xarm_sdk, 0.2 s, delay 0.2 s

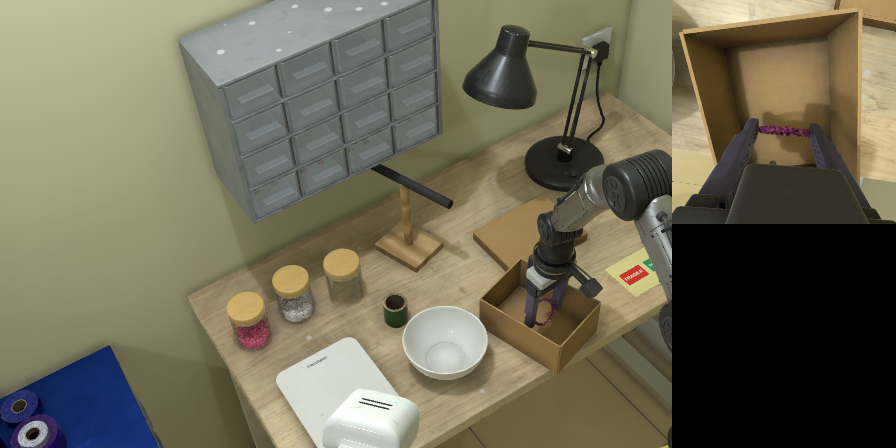R 416 -74 815, 8 1 -100, 7 -100 0, 53. Camera -313 610 2067, 65 -28 -71, -49 -86 -12
arm.set_servo_cartesian([416.5, -73.9, 815.1, 180.0, -4.5, 4.3])
arm.set_gripper_position(563)

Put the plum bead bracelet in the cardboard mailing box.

arm.set_servo_cartesian([420.6, -73.4, 782.5, 180.1, -2.2, 4.3])
arm.set_gripper_position(538)
